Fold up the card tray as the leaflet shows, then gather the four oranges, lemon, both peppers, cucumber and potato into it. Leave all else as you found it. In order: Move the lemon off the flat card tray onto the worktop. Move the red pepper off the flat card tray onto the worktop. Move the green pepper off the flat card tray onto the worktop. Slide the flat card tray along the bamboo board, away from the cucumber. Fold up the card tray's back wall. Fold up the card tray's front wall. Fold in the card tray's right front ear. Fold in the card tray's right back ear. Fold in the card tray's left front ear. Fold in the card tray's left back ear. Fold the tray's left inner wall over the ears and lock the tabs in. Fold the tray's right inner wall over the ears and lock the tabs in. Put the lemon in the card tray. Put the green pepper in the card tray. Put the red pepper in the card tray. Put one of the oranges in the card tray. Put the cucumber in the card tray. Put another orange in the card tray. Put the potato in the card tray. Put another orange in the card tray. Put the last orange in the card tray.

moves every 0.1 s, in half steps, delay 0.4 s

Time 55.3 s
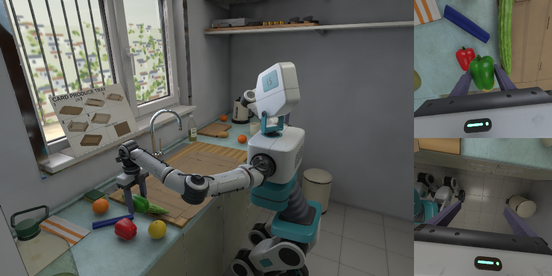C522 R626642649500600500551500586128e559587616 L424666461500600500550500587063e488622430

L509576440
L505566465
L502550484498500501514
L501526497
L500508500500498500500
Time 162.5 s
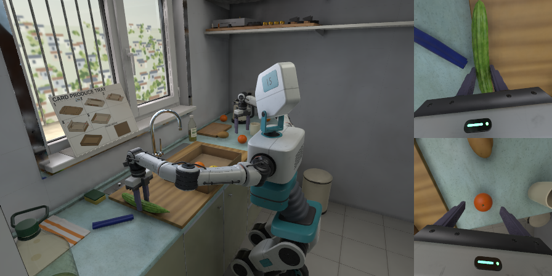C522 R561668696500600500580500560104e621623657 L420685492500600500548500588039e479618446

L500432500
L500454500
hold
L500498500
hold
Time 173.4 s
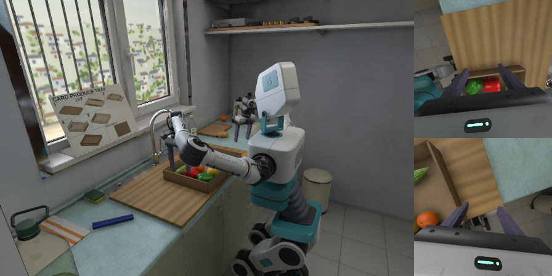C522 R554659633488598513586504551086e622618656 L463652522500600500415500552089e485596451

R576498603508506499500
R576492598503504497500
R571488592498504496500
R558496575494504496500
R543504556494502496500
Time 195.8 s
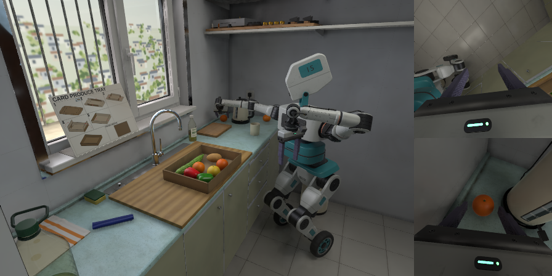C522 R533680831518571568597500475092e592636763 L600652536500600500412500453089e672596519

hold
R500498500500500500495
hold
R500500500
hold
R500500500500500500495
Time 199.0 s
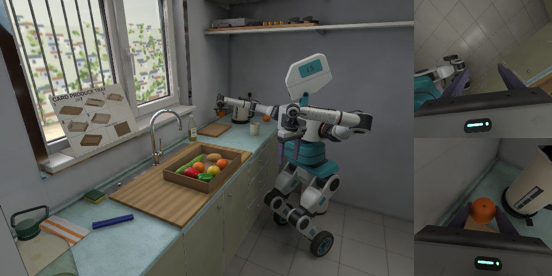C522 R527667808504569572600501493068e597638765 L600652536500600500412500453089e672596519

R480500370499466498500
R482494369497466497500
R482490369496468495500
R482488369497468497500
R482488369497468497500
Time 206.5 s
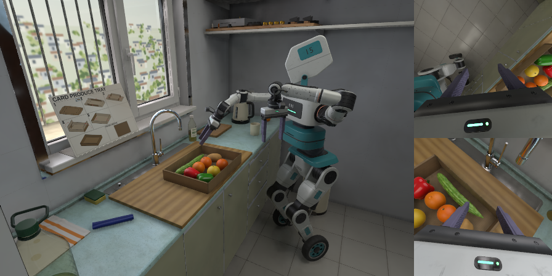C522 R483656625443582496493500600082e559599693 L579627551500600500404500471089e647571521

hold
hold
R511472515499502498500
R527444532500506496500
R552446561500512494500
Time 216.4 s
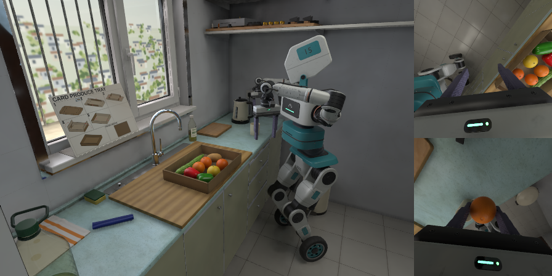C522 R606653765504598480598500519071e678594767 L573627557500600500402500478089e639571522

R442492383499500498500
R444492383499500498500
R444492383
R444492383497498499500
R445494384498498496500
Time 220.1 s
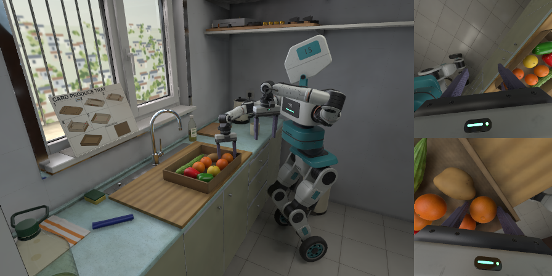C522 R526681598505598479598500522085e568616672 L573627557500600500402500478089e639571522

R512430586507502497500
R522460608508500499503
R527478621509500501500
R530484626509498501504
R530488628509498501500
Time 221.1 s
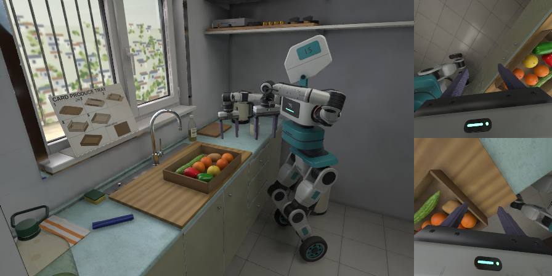C522 R533655637504599489598499519089e562605711 L573627557500600500402500478089e639571522

R524494609509498501500
R519496585
R513498551504500500500
R506502519504500498500
hold
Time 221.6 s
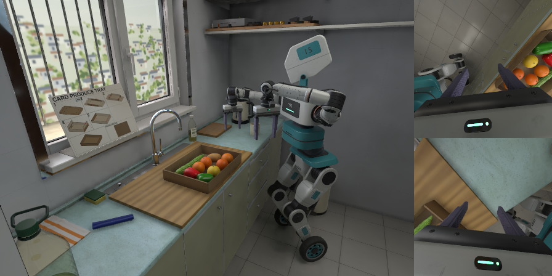C522 R541653672500600497598500521089e572605740 L573627557500600500402500478089e639571522

hold
R500500500
hold
hold
hold
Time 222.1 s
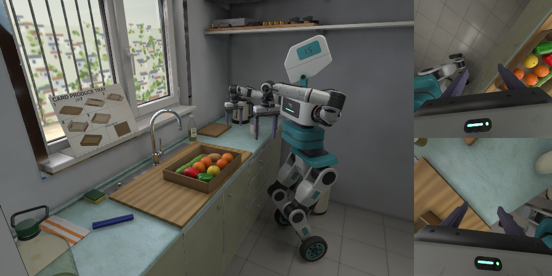C522 R544652684500600500598500521089e577605748 L573627557500600500402500478089e639571522

hold
hold
hold
hold
hold
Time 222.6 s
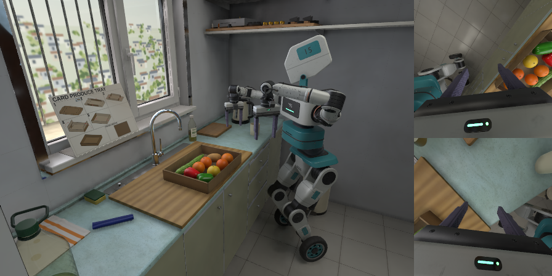C522 R544652684500600500598500522089e577605748 L573627557500600500402500478089e639571522

hold
hold
hold
hold
hold
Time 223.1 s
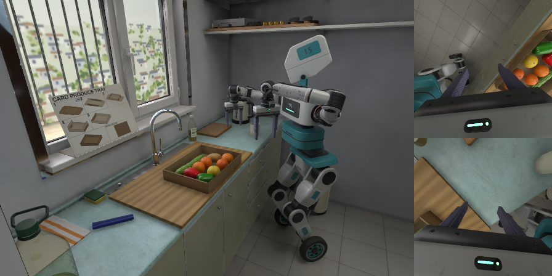C522 R544652684500600500598500522089e577605748 L573627557500600500402500478089e639571522

done
